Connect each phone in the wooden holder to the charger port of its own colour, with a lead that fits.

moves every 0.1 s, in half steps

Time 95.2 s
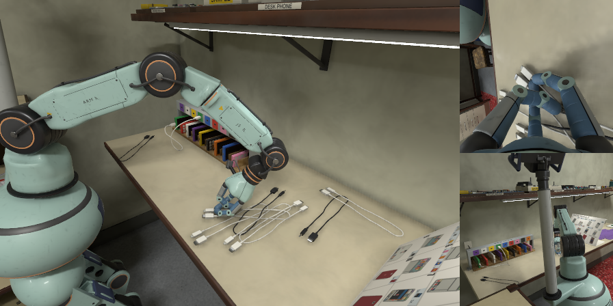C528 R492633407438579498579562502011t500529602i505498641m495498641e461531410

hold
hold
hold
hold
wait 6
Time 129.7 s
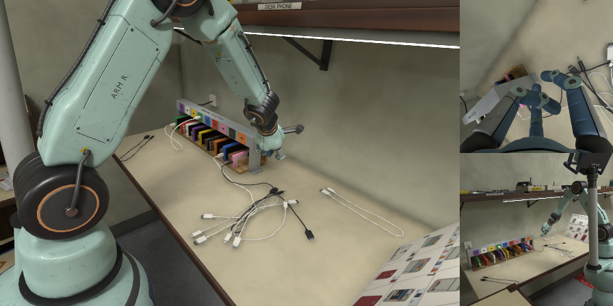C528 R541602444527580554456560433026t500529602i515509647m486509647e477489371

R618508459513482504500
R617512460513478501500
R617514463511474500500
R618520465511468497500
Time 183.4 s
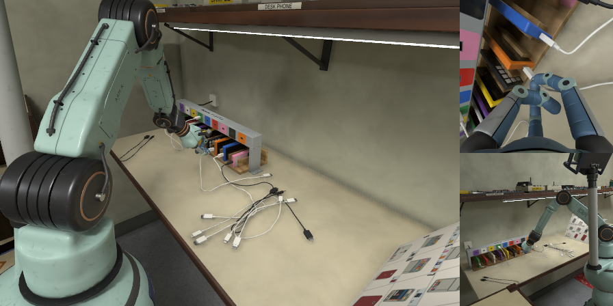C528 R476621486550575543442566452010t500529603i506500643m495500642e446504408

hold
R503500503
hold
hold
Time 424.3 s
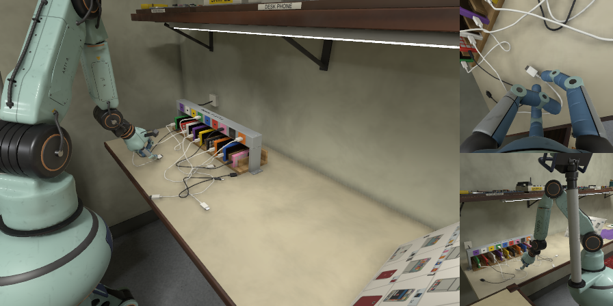C528 R422622483535579550455561435027t500529603i515509647m485509646e406489429

hold
hold
R502510510499492501500
R504520518499484501500
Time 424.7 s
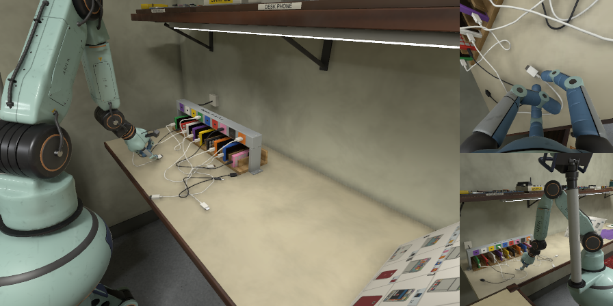C528 R422624484533579552457561433026t500529603i515509647m485509646e407490430

R506524523499482501500
R504522521499484501500
R502522513499490501500
R499520504
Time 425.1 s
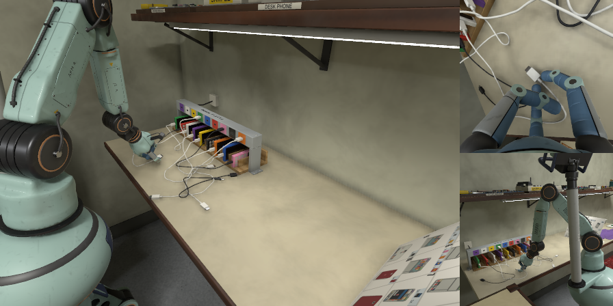C528 R423629488527580554464560429027t500529603i515509647m485509646e410494434

R499514501500498500500
R500510500
R501508499
R500508500i501502501m500501501
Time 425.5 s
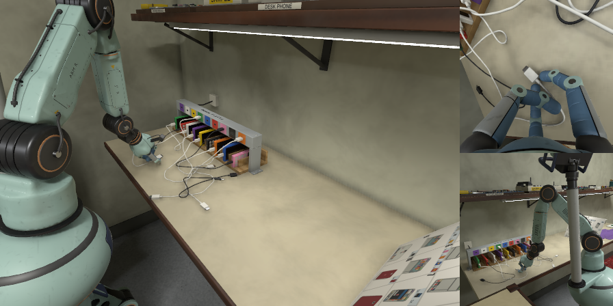C528 R423630487527580554464560429024t500529603i514506646m485506646e410495436

Ri502504502m500504502
R501506501i502507503m500507503
Ri503509504m499509504
Ri503512504m498512504
Ri491501500m509501500
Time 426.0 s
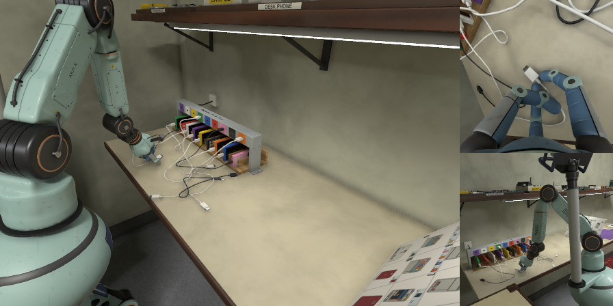C528 R423630488527580554464560429024t500529603i514507647m486507647e410495435

Ri476491487m524490486
Ri478491487m522491486
Ri483493489m516493488
hold
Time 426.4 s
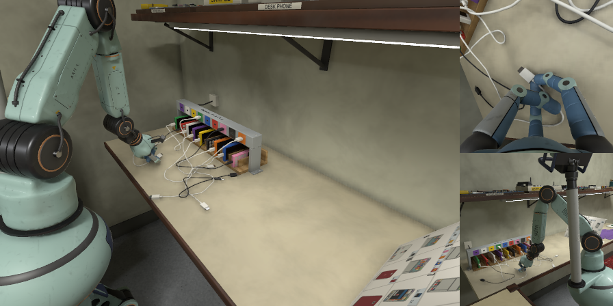C528 R423631488527580554464560429010t500529603i506501643m495500642e411496436

hold
hold
hold
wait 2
R499474501504500496500
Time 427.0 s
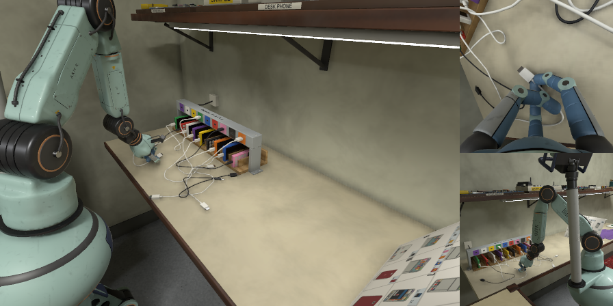C528 R423631488527580554464560429010t500529603i505500643m495500642e411496436

R499446504508498491500
R497424514511496480500
R498414528511496466500
R495414551509500456500
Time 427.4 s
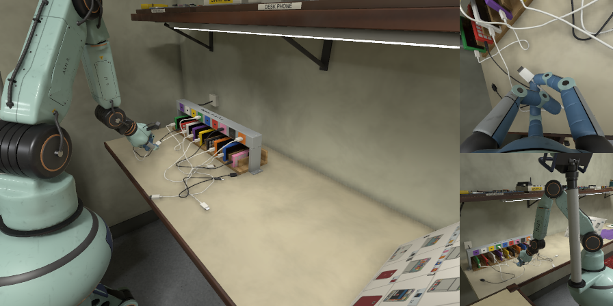C528 R423616491537571560475570433010t500529603i505500643m495500642e405488428

R494422569505504455500
R495432585501510456500
R498444593497516460500
R501456599491524466500
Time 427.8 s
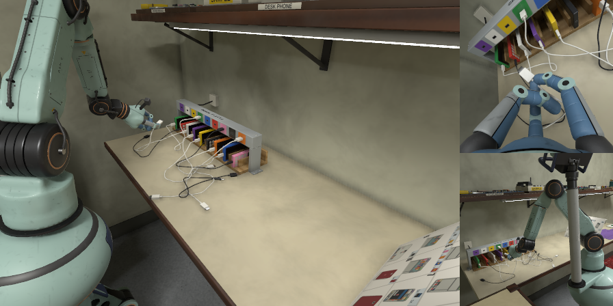C528 R423600508561555557494575434010t500529603i505500643m495500642e396490432

R503468600490530473500
R504480596487532485500
R508490589487534493500
R514498580487532502500
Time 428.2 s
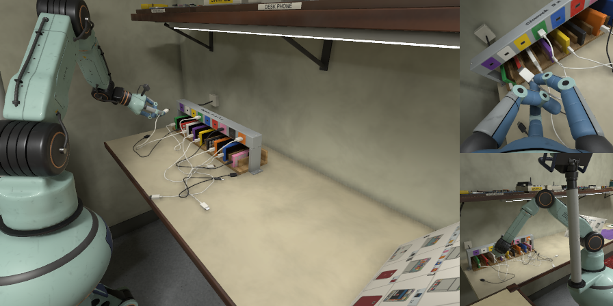C528 R425595528579550534487569429010t500529603i505500643m495500642e390503445

R518504576487530510500
R523510570489528517500
R528516563490526521500
R527520552495520523500
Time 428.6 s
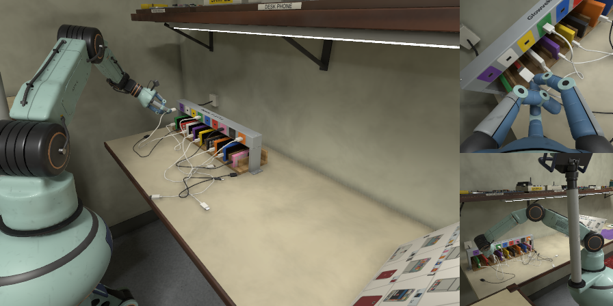C528 R429597540579560513466560428010t500529603i505500643m495500642e391522458

R529518542499514518500
R527514532503508511500
R526512522504506504500
R516506513
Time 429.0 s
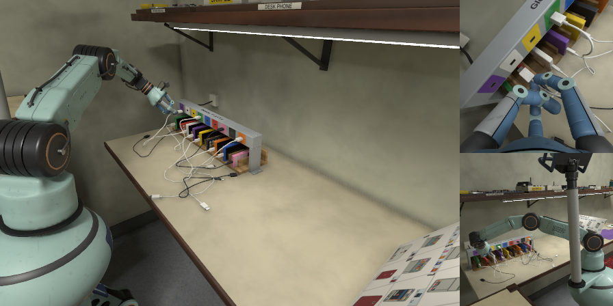C528 R435602549572569504452554431010t500529603i505500643m495500642e395534463

R506504506
hold
R500500500501500501500
hold
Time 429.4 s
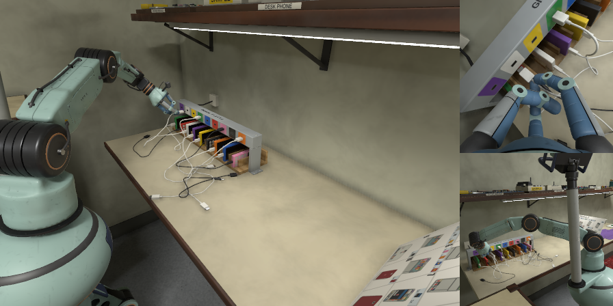C528 R435602549572569505451555432010t500529603i505500643m495500642e395535463

hold
R503498503496498490500
R506496506491496483500
R507496507490494479500
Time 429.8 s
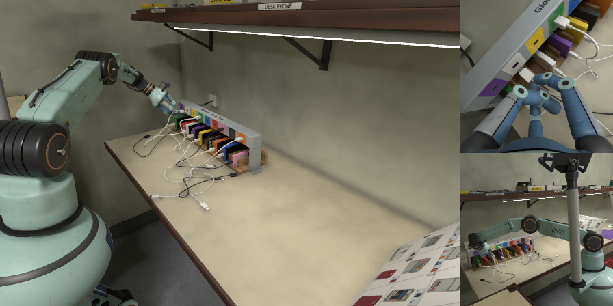C528 R436602550576565503455555430010t500529603i505500643m495500642e394538464

R510496507491494480500
R507500504496496487500
R506506503
R504506504499500499500
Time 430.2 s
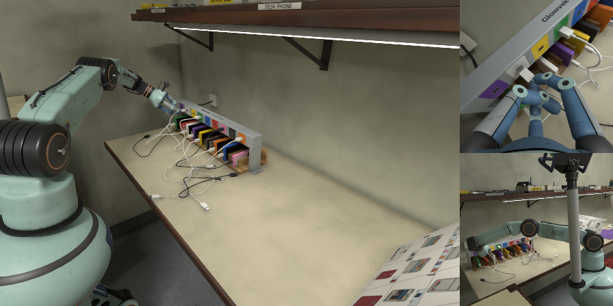C528 R438601551581558503463556426010t500529603i505500643m495500642e393542465

R504506504
R503506503
R503504503
R503504503
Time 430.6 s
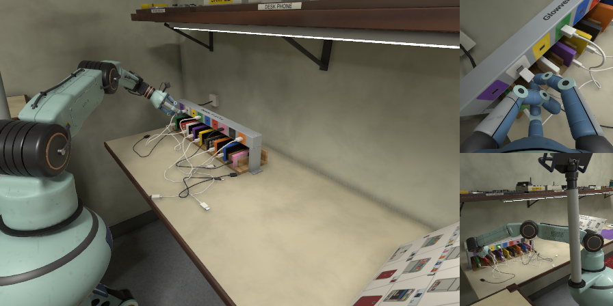C528 R439603551581558503463556426010t500529603i505500643m495500642e393545466

R504504501
hold
R503498503
R504496504
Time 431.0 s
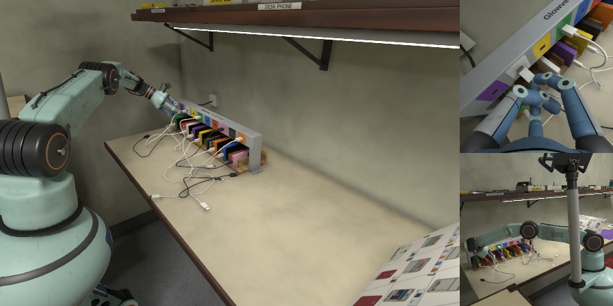C528 R439603552581558503463556426010t500529603i505500643m495500642e393546466

R506496506
hold
R506500503
hold
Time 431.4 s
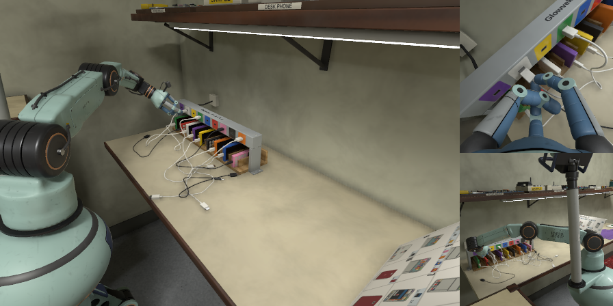C528 R439602552581558503463556426010t500529603i505501643m495501642e393547466

hold
R507502504
R509502508
R510500510
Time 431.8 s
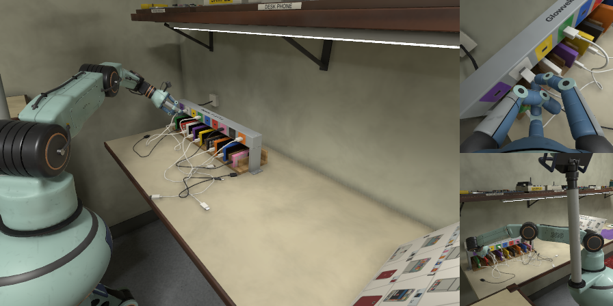C528 R440602553581558503463556426010t500529603i506502644m495502642e393548466

R514500511i484496490
R517500514
R517500514
R513500507
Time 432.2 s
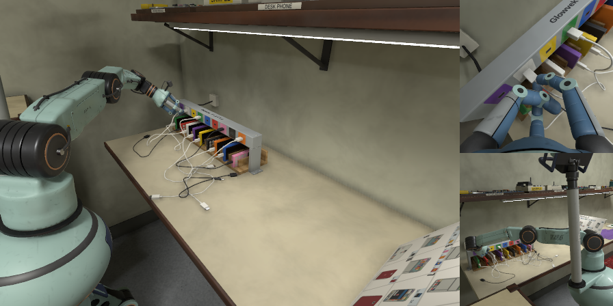C528 R441602554581558502462556426013t500529603i506505644m496505643e393554467

R510504501
R506506497
R504506496
Rm515494491
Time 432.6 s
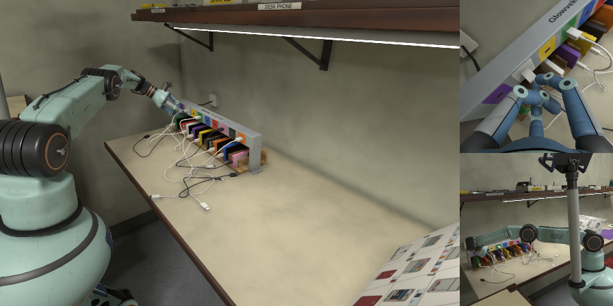C528 R440602554581558503463556426011t500529603i506503643m496503642e393550467

hold
R506502500
hold
hold
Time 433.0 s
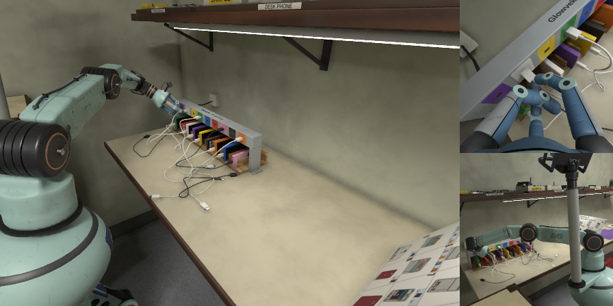C528 R440602554581558503463556426010t500529603i506502643m496502642e394550467

Ri502505502m498504503
Ri508507503m491507504
Rm490506504
Ri510506503m484509505
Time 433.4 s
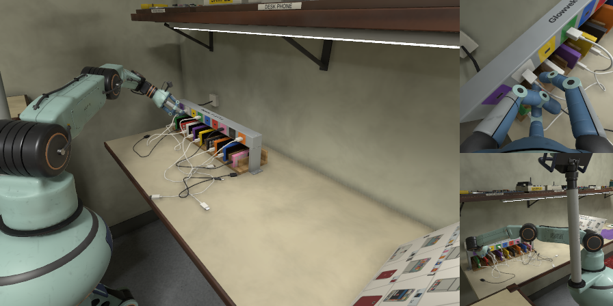C528 R441602554581558503463556426020t500529603i511507646m490506644e394550467

Ri505502502m482509505
Ri502500501m495502502
Ri499499500m504498499
Ri499499499m508496498
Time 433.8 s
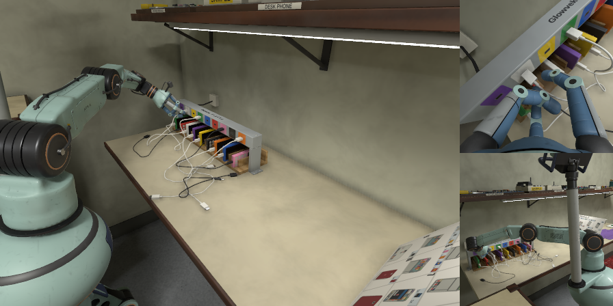C528 R441603554581558503463556426030t500529603i516509647m481511648e394550467

hold
hold
R482478507
R466456512499498499500
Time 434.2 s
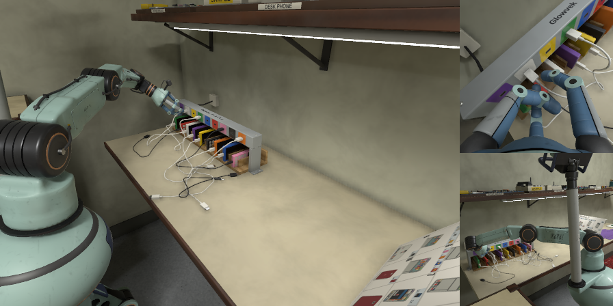C528 R439600555581558503463556426027t500529603i515508646m484509647e393551467

R465452505489486494500
R472458492479474490500
R483466478472464486500
R491478469467458485500
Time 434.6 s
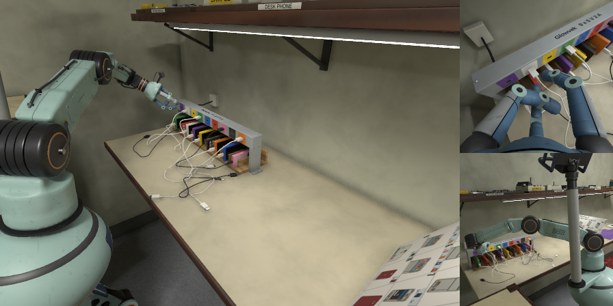C528 R434591552585552511484544412027t500529603i515508646m484509647e390537464

R495484459464452485500
R501486450466448486500
R506490439466448489500
R510494429466448492500
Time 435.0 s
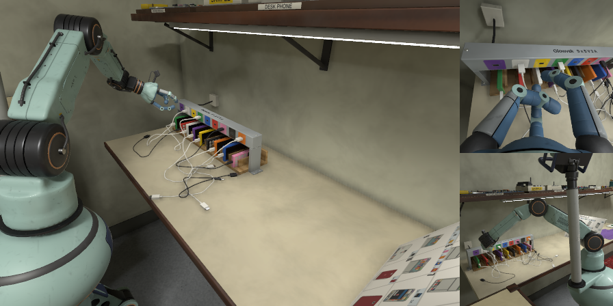C528 R434588542582549531524520405027t500529603i515508646m484509647e393513452

R515498419465446493500
R516500409465444496500
R521502398465446499500
R524506392466448500500
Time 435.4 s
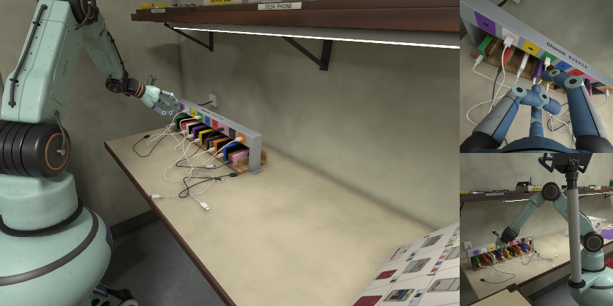C528 R437588523566557549561496421027t500529603i515508646m485509647e400492434

R530510387466450503500
R533514378468450505500
R535518375469454506500
R535520375469460506500
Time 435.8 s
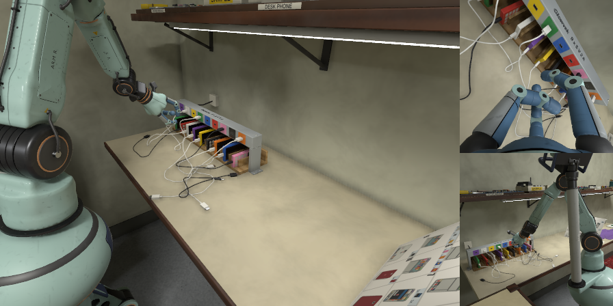C528 R444591497545571554585483450027t500529603i515508646m485509647e408479412

R535522378469464509500
R537524382469466509500
R538528384470468510500
R540532385469470512500
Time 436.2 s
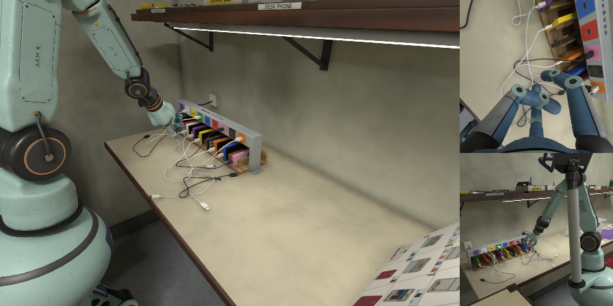C528 R450596474529583548595481475027t500529603i515508646m485509647e410474396

R540538388468470513500
R540542388465468516500
R541546389463466520500
R541548395461462523500
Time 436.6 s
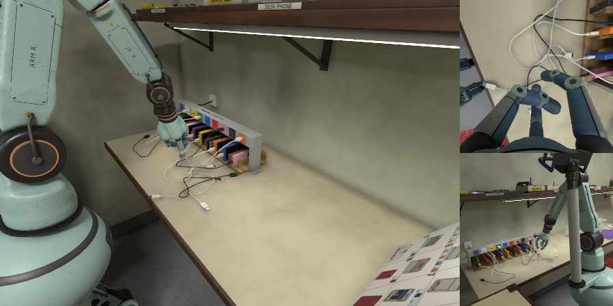C528 R456604449508595531599490503027t500529603i515508646m485509647e415475393

R539550409461456526500
R534550425462454527500
R526546445465454527500
R521542462468456524500
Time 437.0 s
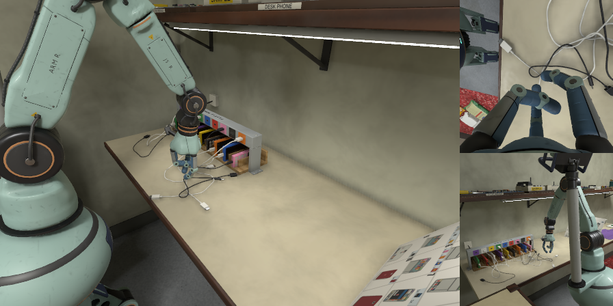C528 R462615430480598499590518539027t500529603i515508646m485509647e431482400

R515536479473462519500
R508528491482472513500
R504526496487482510500
R503524497493492507500
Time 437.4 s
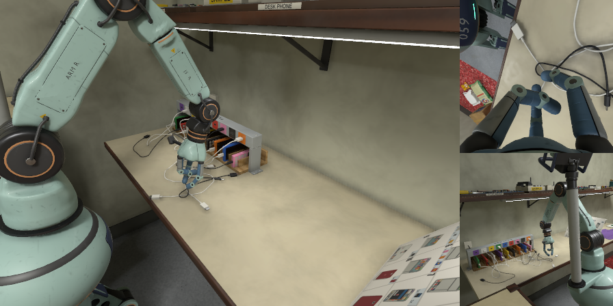C528 R464621427472594483579533551027t500529603i515508646m485509647e440490408

R503516500497498503500
R500508500499500501500
hold
hold
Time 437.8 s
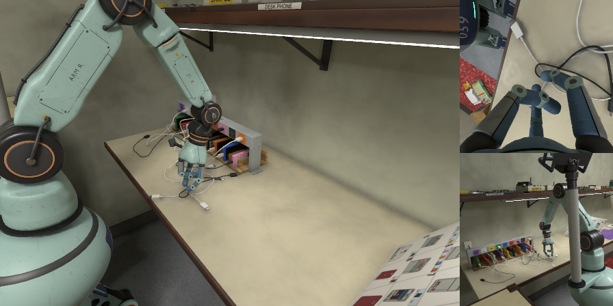C528 R464623427471594482579534551027t500529603i515508646m485509647e442492409

hold
Ri495497501m505497500
Ri495497500
hold
hold
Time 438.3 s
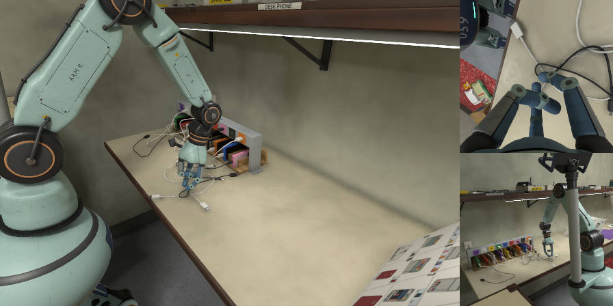C528 R464623427471594482579534551020t500529603i511506647m489506647e442492409

Ri499500500
hold
hold
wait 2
R499508493500508500500
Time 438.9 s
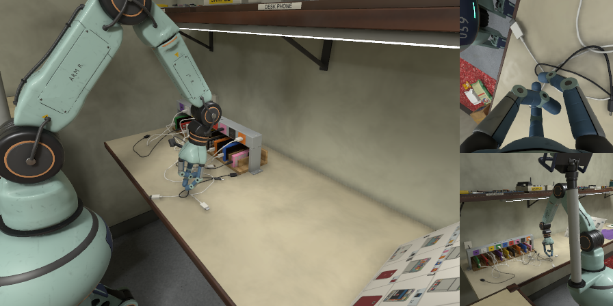C528 R464623427471594482579534551019t500529603i510506647m489506647e442492409

R494518486500518500500
R494522483500522500500
R496522484500522500500
R496522490500514500500
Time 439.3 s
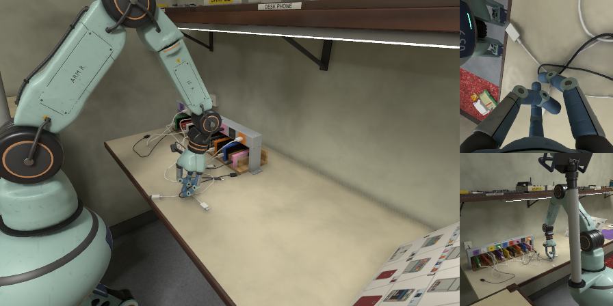C528 R462628423469594486586534538019t500529603i510506647m489506647e445493408

R499520496
R500516500
R500514500
R500510500
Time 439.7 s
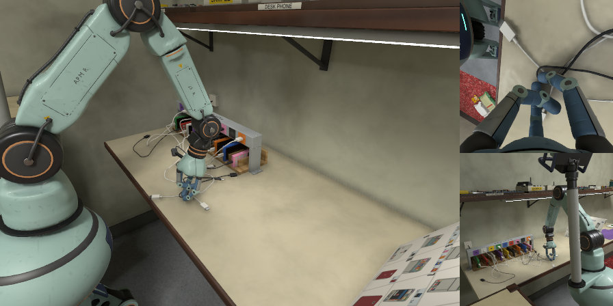C528 R462631423468594487586534537018t500529603i510506647m490505647e447496409

R500506500
Rm500502501
Ri500503501m500504501
Ri500504501m500505501
Ri501506502m499506502
Ri491498496m509499496
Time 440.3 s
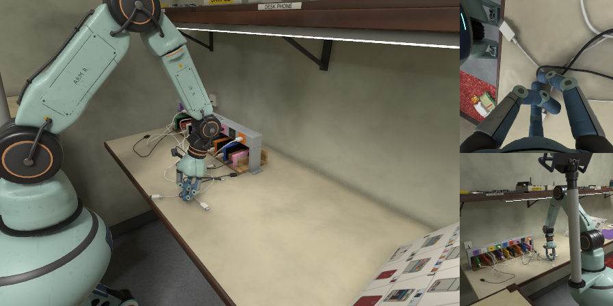C528 R462631423469594487586534537018t500529603i510505646m490505646e447496409

Ri483493489m517494489
Ri486493490m514494490
Ri488495491m513495491
hold
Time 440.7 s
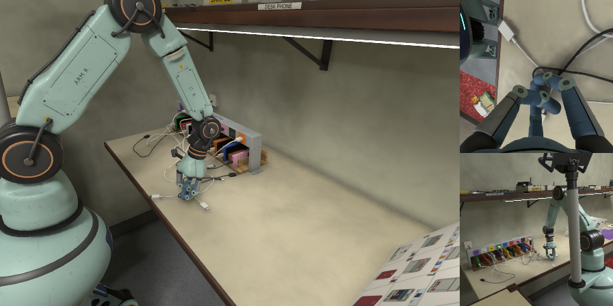C528 R462632423469594487586534537011t500529603i505500642m494501642e448496409

R500500500
hold
hold
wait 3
R500492500
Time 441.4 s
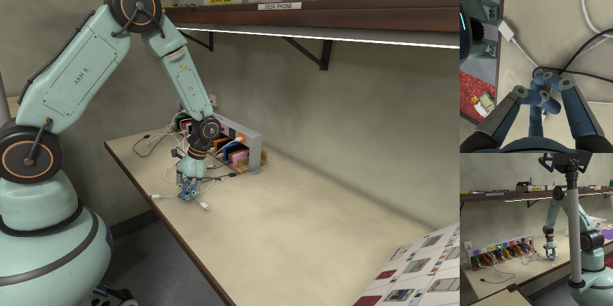C528 R462632423469594487586534537010t500529603i505500642m494501642e448496410

R500484500
R503472497
R506464494
R514460489
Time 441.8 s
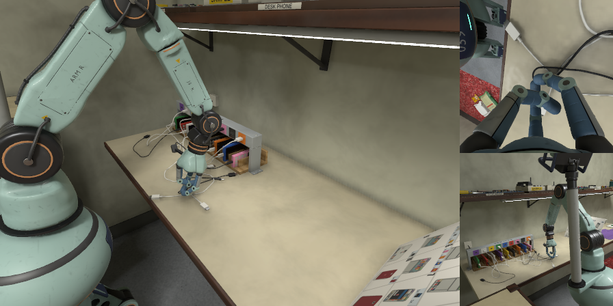C528 R463627423469594487586534537011t500529603i505500642m494501642e445493407

R520460486
R517470488
R510482493
hold
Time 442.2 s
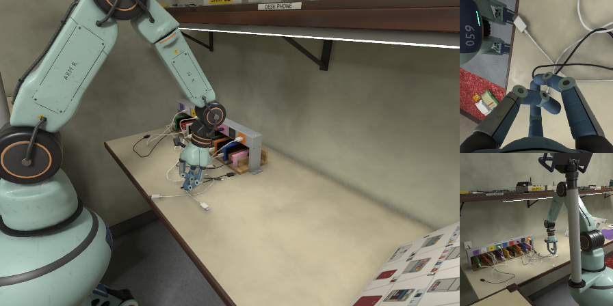C528 R466620420469594487586534537010t500529603i505500642m494501642e442490404

R501496499
hold
hold
hold
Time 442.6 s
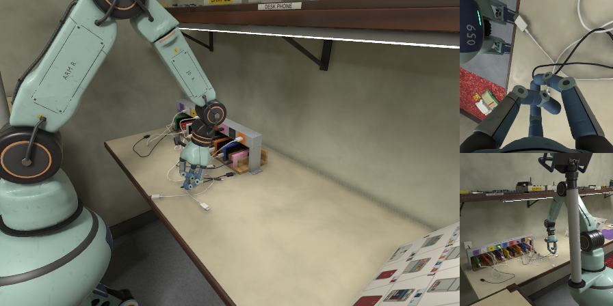C528 R466619420469594487586534537011t500529603i505500642m494501642e442489403

hold
R509482508500504503500
R519464518499510504500
R527454524499514507500
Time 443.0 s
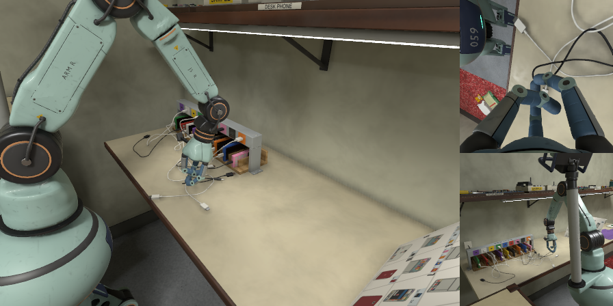C528 R468616421467594487587535535011t500529603i505500642m494501642e442489403

R531452525497516509500
R541448524499518510500
R550446521499518510500
R558450515499518510500
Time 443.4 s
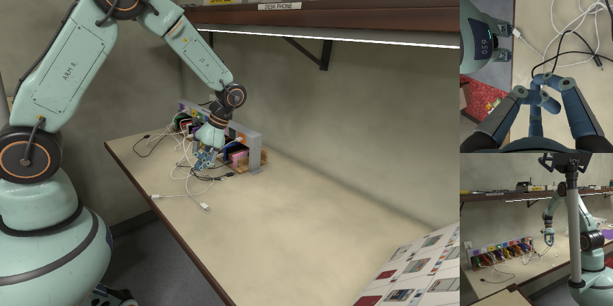C528 R477604427459591491588542522010t500529603i505500642m494501642e444490402

R565456508499520510500
R569464495499520510500
R569472484497520509500
R566482475497518509500
